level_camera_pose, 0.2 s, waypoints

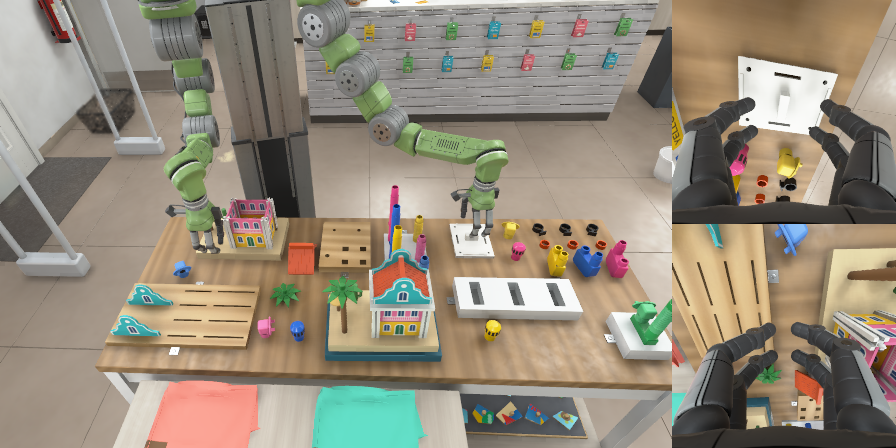R -380 829 830, 1 100 1, 6 -1 100, 16, tips 18 -16 146, 18 16 146, -18 16 146, -18 -16 147. L 389 912 967, 0 100 0, -9 0 100, 73, tips 18 48 147, 18 -40 147, -18 -40 147, -18 40 147. Base. Camera 986, -3 68 73, 100 4 0
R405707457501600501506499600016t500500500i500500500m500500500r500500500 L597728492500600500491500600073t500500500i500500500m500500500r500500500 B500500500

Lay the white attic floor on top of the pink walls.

R390708457500600500506500600016m500501500 L597730492500600500505500600054t500491500i500512500m500512500r500488500
